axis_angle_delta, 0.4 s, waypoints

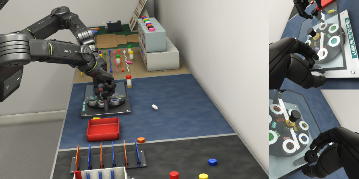R 509 -68 85, 0 0 -100, 70 71 0, 37, tips 13 14 104, 20 64 105, 5 64 105, -8 34 55, -18 33 50. L 442 137 88, 0 0 -100, -64 76 0, 33, tips 13 -15 105, 20 -63 105, 6 -59 104, -8 -34 55, -18 -33 50. Base. Camera 828 -1699 604, -12 95 -29, 99 10 -7

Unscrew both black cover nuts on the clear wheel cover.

right position: 0.2 0.1 -0.1; rotation: 0.36 -0.40 0.84 0.4; gripper: 3.7; thumb: 0.0 0.0 0.0; index: 0.0 0.1 0.0; middle: 0.0 0.0 0.0; ring: 0.0 0.0 0.0; little: 0.0 0.0 0.0
left position: 2.5 -0.6 -0.4; rotation: 0.44 0.75 0.49 0.6; gripper: 3.8; thumb: 0.0 0.0 0.0; index: 0.0 0.0 0.0; middle: 0.1 -0.9 0.2; little: 0.1 0.0 0.0
base: 0.1 0.0 0.0
